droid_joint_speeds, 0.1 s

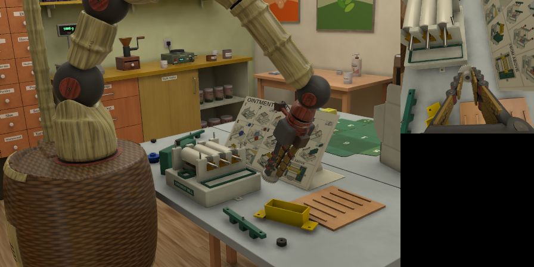R joints 35 25 37 82 27 60 34, 502 -201 800, -5 51 -86, 100 5 -3, 19. Torso joints 147. Base. Camera -219 -1152 1254, 44 85 -28, 88 -47 -6

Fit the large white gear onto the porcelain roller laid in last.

[0.25, 0.35, -0.10, -0.25, 0.19, 0.67, -0.31, 0.93, 0.000, 0.000, 0.000, 0.00]
